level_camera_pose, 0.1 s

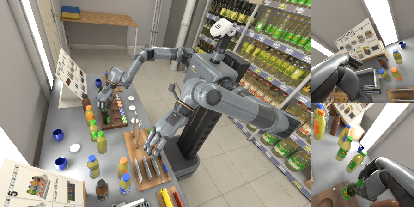R -191 661 678, 1 100 -2, -57 -1 -82, 16, tips 17 29 123, 25 62 125, 6 62 124, -14 43 56. L 92 442 323, 0 100 0, 69 0 72, 96, tips 17 13 122, 29 -106 123, 6 -107 125, -18 -107 121. Base. Camera 815, 11 64 76, 99 -17 0
R452665419501600498443499418016t500500500i500500500m500500500r500500500 L523611331500600500569500572096t500500500i500500500m500500500r500500500 B500500500

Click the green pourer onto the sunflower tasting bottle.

R452666419501600498443499418002t501505499i500497499m500498499r500499501
